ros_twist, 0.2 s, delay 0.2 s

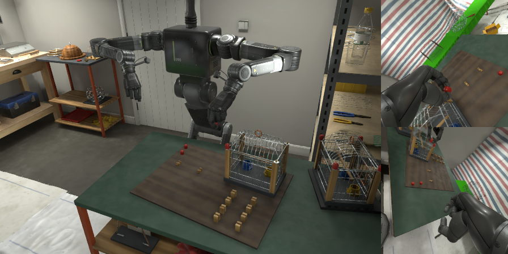R 398 -68 224, 0 0 -100, 61 79 0, 4, tips 17 33 106, 18 61 108, 6 43 74, -10 40 66, -22 39 59. L 444 387 224, 4 -1 -100, -96 27 -4, 8, tips 15 -33 125, 24 -58 126, 6 -55 125, -10 -42 56, -22 -42 51. Base. Camera 1352 854 757, -74 -48 -47, -53 85 -4

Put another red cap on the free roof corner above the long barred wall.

right_twist: {linear: {x: 0.000, y: 0.000, z: 0.000}, angular: {x: 0.00, y: 0.00, z: 0.00}}
right_gripper: {position: 0.004}
right_thumb: {thumb_x: 0.000, thumb_y: 0.000, thumb_z: 0.000}
right_index: {index_x: 0.000, index_y: 0.000, index_z: 0.000}
right_middle: {middle_x: 0.000, middle_y: 0.000, middle_z: 0.000}
right_ring: {ring_x: 0.000, ring_y: 0.000, ring_z: 0.000}
right_little: {little_x: 0.000, little_y: 0.000, little_z: 0.000}
left_twist: {linear: {x: 0.048, y: 0.230, z: 0.034}, angular: {x: 0.00, y: 0.00, z: 0.00}}
left_gripper: {position: 0.000}
left_thumb: {thumb_x: 0.000, thumb_y: -0.005, thumb_z: -0.003}
left_index: {index_x: -0.002, index_y: 0.005, index_z: -0.002}
left_middle: {middle_x: 0.000, middle_y: 0.000, middle_z: 0.000}
left_ring: {ring_x: 0.000, ring_y: 0.000, ring_z: 0.000}
left_little: {little_x: 0.000, little_y: 0.000, little_z: 0.000}
cmd_vel: {linear: {x: 0.000, y: 0.000}, angular: {z: 0.00}}
